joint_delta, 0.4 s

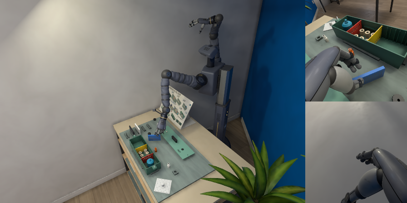R joints 163 12 -53 73 87 -104 36, 222 9 825, 68 7 -73, 59 54 60, 96, tips 15 -12 123, 21 106 124, 4 106 125, -13 107 122, -28 104 102. L joints 130 42 120 107 -4 -22 -100, 200 743 104, 35 23 -91, 56 -83 0, 20, tips 15 -29 124, 24 -65 125, 6 -65 125, -10 -40 66, -22 -40 59. Torso joints 695. Base. Camera -627 1666 1219, 56 -63 -53, -78 -62 -10

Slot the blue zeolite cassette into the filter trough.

L460511527484521496508501t500500500i500500500m500500500r500500500l500500500 B500500500
